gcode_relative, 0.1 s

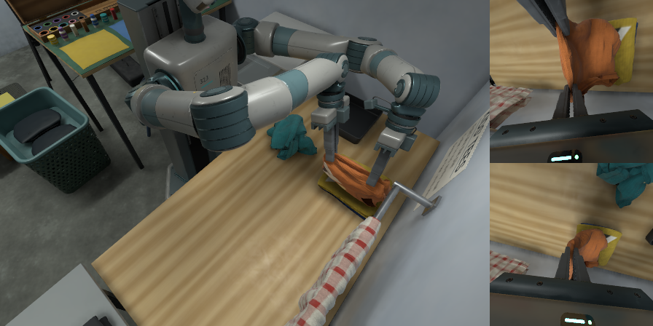R 591 -7 972, 37 -15 -92, 6 99 -14, 8. L 722 -13 974, 13 -32 -94, 6 95 -31, 8. Base. Camera 683 -536 1608, -36 45 -82, 78 62 0

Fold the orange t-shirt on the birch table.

T1 G91 G1 X-0.2 Y-6.2 Z-3.1 A-0.5 B-1.0 C0.0 S8.2
T2 G91 G1 X-0.2 Y-6.2 Z-3.1 A-0.5 B-1.0 C0.0 S5.8
